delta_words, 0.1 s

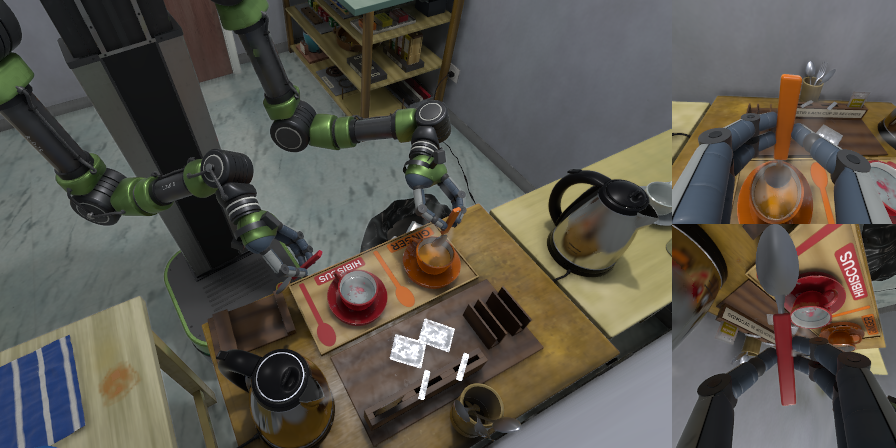R -84 678 414, 67 70 -27, 18 20 96, 11, tips 0 -14 145, 12 15 146, -12 14 147. L 215 664 510, 34 34 -88, -93 0 -37, 12, tips 0 15 146, 12 -14 146, -12 -14 146. Base. Camera 865, -2 80 61, 100 3 0

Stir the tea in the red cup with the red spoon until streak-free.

R right 70 up 20 away 10 tipaway 2 cw 4 tipright 18 close 11t500516493i500488495m500486494 L right 0 close 12t500485494i500514494m500513495 B500500500
